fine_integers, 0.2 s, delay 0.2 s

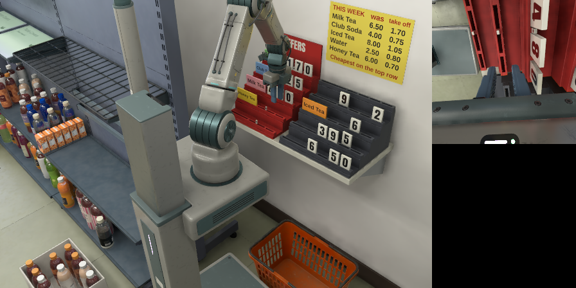R 510 192 140, 0 0 -100, 100 5 0, 25. Base. Camera -550 -885 1016, 46 67 -58, 79 -61 -7
50982,19230,14009,-21664,-22748,-50,2477,0,0,0

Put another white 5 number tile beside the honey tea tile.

52094,9023,14042,-21936,-22514,9,2477,12,0,5
